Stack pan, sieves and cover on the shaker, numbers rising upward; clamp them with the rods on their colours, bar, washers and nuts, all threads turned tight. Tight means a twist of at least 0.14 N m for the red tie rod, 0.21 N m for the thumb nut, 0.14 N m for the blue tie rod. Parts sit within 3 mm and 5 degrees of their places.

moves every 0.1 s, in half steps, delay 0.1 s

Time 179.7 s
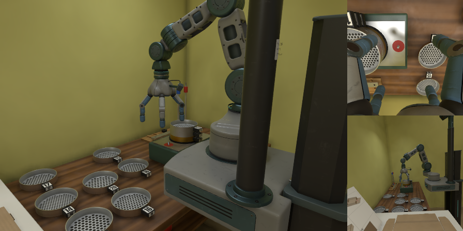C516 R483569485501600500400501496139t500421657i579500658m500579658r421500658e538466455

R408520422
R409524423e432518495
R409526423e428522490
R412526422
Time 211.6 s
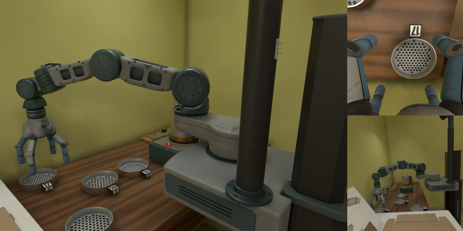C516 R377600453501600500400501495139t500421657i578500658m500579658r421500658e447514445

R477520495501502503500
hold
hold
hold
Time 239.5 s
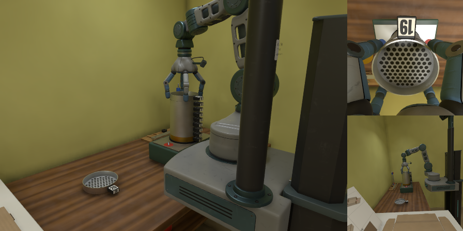C516 R509549508500600500400500495117t500433657i568500658m500568657r432500658e551465453

R501500498m498474499
Rm498474499
R500500500m497474499
Rt500508500i487500500m499487500r513500500
Rt500501500i501500500m500501500r499500500
Rt500498500i502500500m500502500r498500500
Rt500496500i504500500m500504500r496500500
Rt500489500i509500500m500509500r490500500
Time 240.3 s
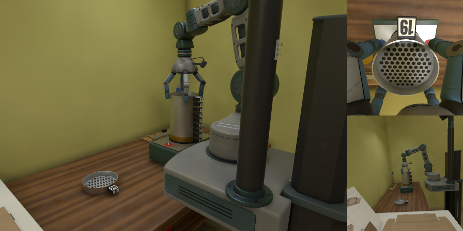C516 R509549508500600500400500495122t500431657i570500658m500571657r430500658e551465453

Rt500490500i510500500m500509500r490500500
Rt500494500i506500500m500505500r494500500
Rt500499500
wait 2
R498476499
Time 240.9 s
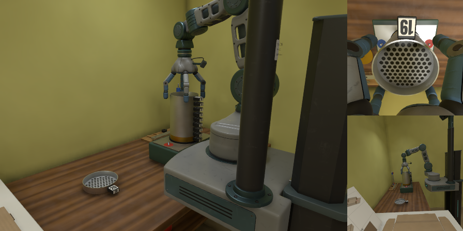C516 R509549508500600500400500495139t500421657i579500658m500579658r421500658e551465453

R493448496
R481426485
R463422472
R439446454
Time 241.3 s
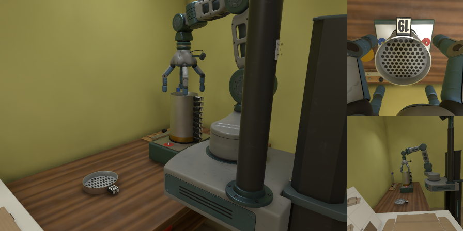C516 R507540507500600500400500495139t500421657i579500658m500579658r421500658e552464451

R420480439
R410514433
R411536431
R414552433
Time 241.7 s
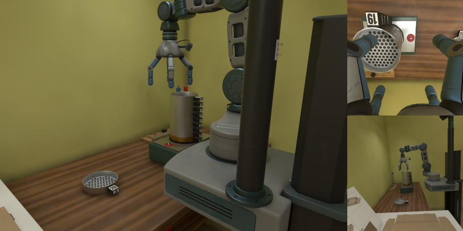C516 R492534495501600500400501495139t500421657i579500658m500579658r421500658e547464449

R418560436
R421568438499498502500
R423572442
R425574443e436516511
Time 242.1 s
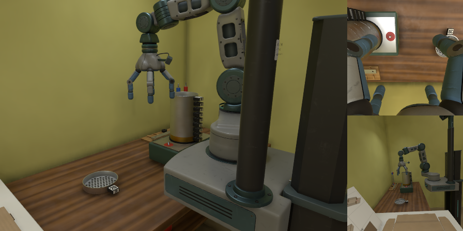C516 R474546481501600500400501495139t500421657i579500658m500579658r421500658e537464451

R425578443
R430580443
R428582445
R432584447
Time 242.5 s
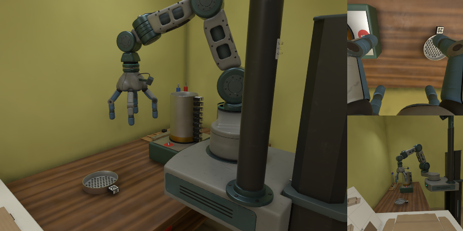C516 R458563468501600500400501495139t500421657i579500658m500579658r421500658e521468453

R434586448
R434588451
R436590452
R441592455
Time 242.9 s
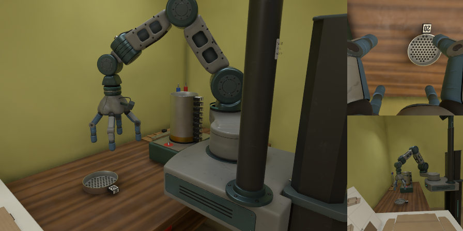C516 R443582457501600500400501495139t500421657i579500658m500579658r421500658e502475451

R447588461e424554485
R461574472e441550488
R479554484e464538493
R492528495
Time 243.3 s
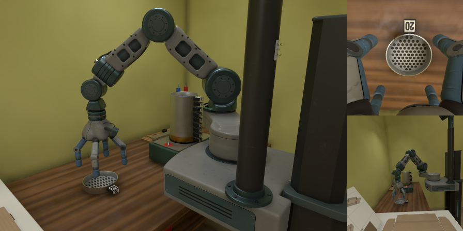C516 R432600448501600500400501494139t500421657i579500658m500579658r421500658e485486447

hold
hold
hold
R500522500
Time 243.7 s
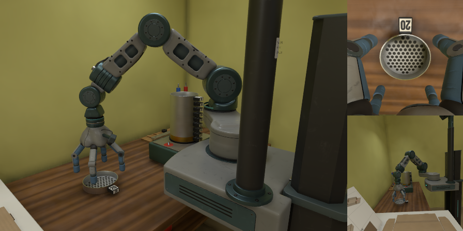C516 R431604447500600500400500495139t500421657i579500658m500579658r421500658e483488447

R501544498
R501548498
R500540500
R500530500
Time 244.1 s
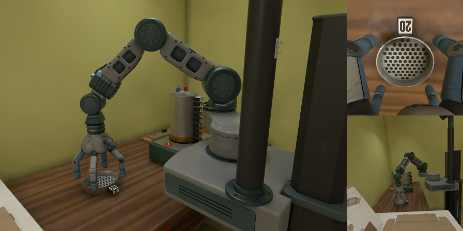C516 R431611447500600500400500495139t500421657i579500658m500579658r421500658e480492447

R500520500
R500510500
hold
R500500500
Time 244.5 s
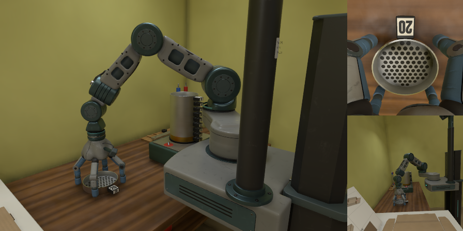C516 R431615447500600500400500495139t500421657i579500658m500579658r421500658e478495447

hold
Rt500506500i496500500m500495500r504500500
hold
Rt500506500i496500500m500495500r504500500
Rt500506500i496500500m500495500r504500500
Rt500506500i496500500m500495500r504500500
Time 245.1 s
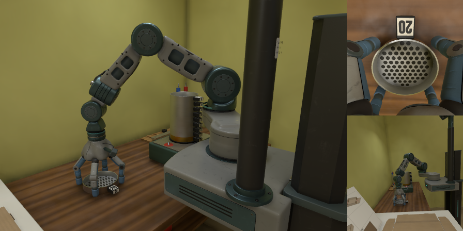C516 R431615447500600500400500495127t500428657i575500658m500574658r425500658e478495447

Rt500506500i496500500m500495500r504500500
Rt500500501i495500500m500495500r504500500
Rt500499500i495500500m500500501r504500500
Ri495500500m500501500r504500500
Ri499500500m500499500r499500500
Rt500506500i490500500m500489500r509500500
Rt500513500i480500500m500479500r520500500
R500496500t500517500i473500499m500472499r527500499
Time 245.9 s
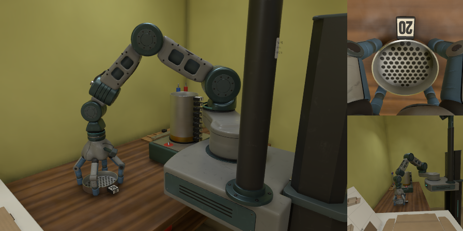C516 R431616447500600500400500495119t500431657i569500657m500570658r431500658e478495447

R502474501
R505444503
R512414510
R520392517
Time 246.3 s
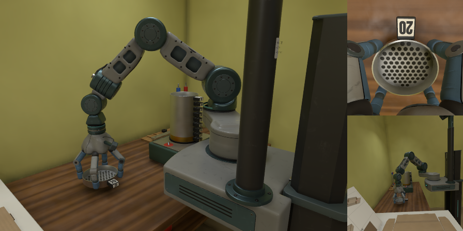C516 R432607447500600500400500494117t500433657i567500658m500569658r432500658e481491447

R532386525
R542386531e582446512
R549392538e587454513
R555396544
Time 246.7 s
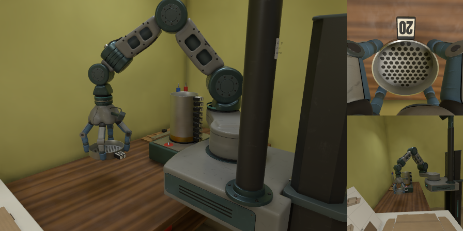C516 R439583453500600500400500494117t500433657i567500658m500569658r432500658e496478449

R561402549
R566408552
R572412555
R574416559
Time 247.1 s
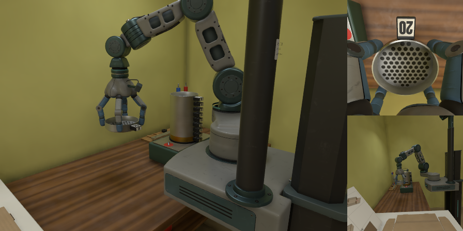C516 R453563464499600500400499494117t500433657i567500658m500569658r432500658e516469452

R576422563
R579428565
R584432566
R586436567
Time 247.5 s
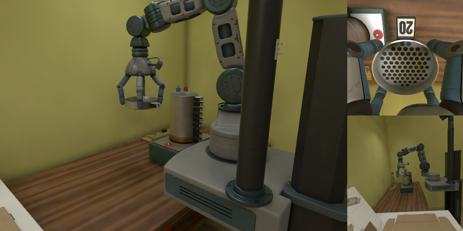C516 R469546477499600500400499494117t500433657i567500658m500569658r432500658e533465452

R586442569
R590450572
R593458574
R595468575
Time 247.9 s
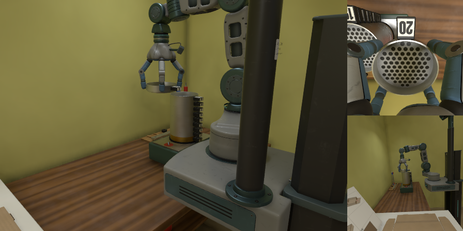C516 R488535492500600500400500494117t500433657i567500658m500569658r432500658e545463450

R590490572
R581512563
R556532546
R530540524e509506513
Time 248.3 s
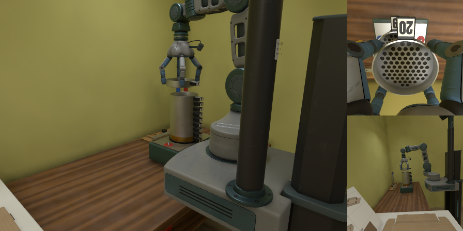C516 R506534507500600499400500494117t500433657i567500658m500569658r432500658e551464450

R509528508
hold
hold
hold
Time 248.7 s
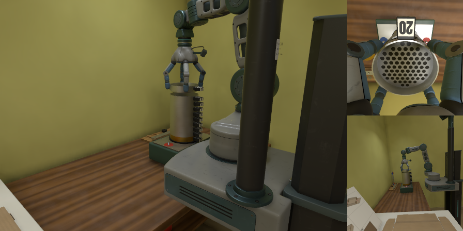C516 R509539508500600500400500494117t500433657i567500658m500569658r432500658e552464452

R503502499
R504506498
R501514498
R501520498
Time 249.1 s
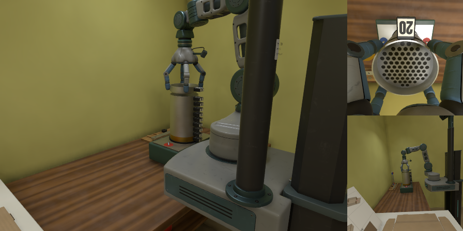C516 R509540508500600500400500494117t500433657i567500658m500569658r432500658e553464452

R500520500
R500512500
R500506500
hold
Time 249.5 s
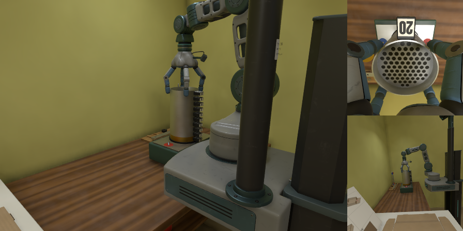C516 R509543508500600500400500494117t500433657i567500658m500569658r432500658e552464452

hold
Rt500508500i488500500m499487500r513500500
Rt500499500i501500500m500499500r499500500
Rt500498500i502500500m500502500r498500500
Rt500496500i504500500m500504500r496500500
Rt500489500i509500500m500510500r490500500
Ri510500500m500510500
Rt500494500i507500500m500505500r495500500
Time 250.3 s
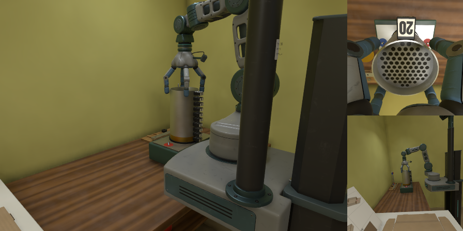C516 R509544508500600500400500494133t500424657i574500658m500576658r424500658e552465452

Rt500499500
Rm500499500
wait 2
R500478500
R500454500
R500444500
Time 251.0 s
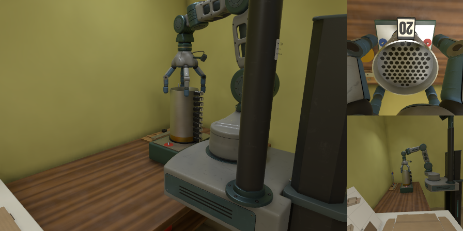C516 R509542508500600500400500495139t500421657i579500658m500579658r421500658e552464452

R498448499
R500468500
R500490500
hold
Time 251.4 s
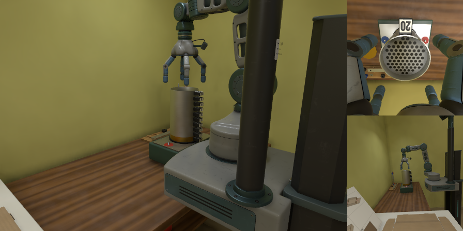C516 R509532508500600500400500494139t500421657i579500658m500579658r421500658e553464451

hold
hold
R507486519500502500500t500506500i495500500m500495500r505500500
R518474542500506500500t500512500i489500500m500489500r511500500
R531478574500510500500t500512500i489500500m500489500r511500500
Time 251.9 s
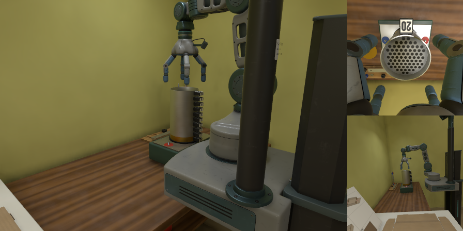C516 R510530509500600500400500495137t500422657i578500658m500578658r422500658e552464451

R542490598500514500500t500512500i489500500m500489500r511500500
R547508608500518500500t500512500i489500500m500489500r511500500
R547526608501522498500t500512500i489500500m500489500r511500500
R545544605503522499500t500512500i489500500m500489500r511500500
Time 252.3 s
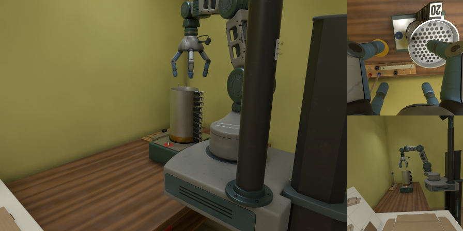C516 R518528528500600499400500505107t500438657i565500658m500565658r435500658e548467464

R541562600503522499500t500512500i489500500m500488500r511500500
R538578589503522499500t500512500i488500500m500488500r512500500e499548573
R533590578503522499500t500512500i488500500m500488500r512500500
R529600566503522499500t500512500i487500500m500488500r513500500
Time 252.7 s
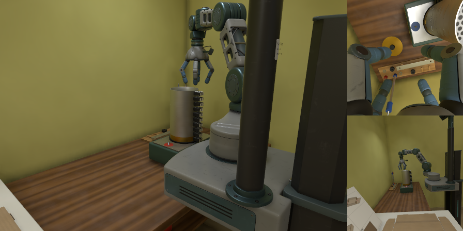C516 R527540550501600499402501521079t500454657i552500658m500551658r449500658e546476481

R524608558502522501500t500511500i487500500m500487500r513500500
R518614547502522501500t500505500i487500500m500487500r513500500
R516618539503522499500t500504500i494500500m500494500r506500500
R512620529503522499500t500501500i498500499m500498499r502500499
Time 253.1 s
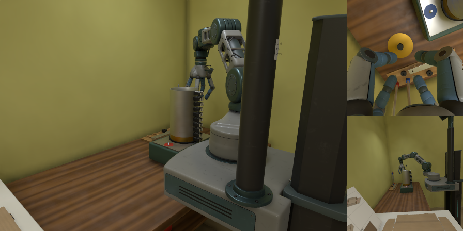C516 R532563562500600499407501537051t500467657i536500658m500536658r464500658e546487493

R508622521503522499500t500505499i494500498m500494498r506500498
R506620513503520499500t500501500i498500500m500498500r502500500e499556531
R505614508503518499500
R502592504503512499500
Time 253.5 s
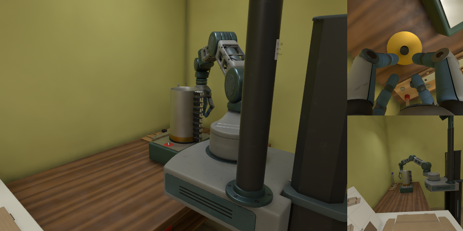C516 R534589567500600499414501551042t500470657i531500657m500531657r469500657e546499501

R499566502502506501500t500499500
R497534501
R500510500500502500500
hold
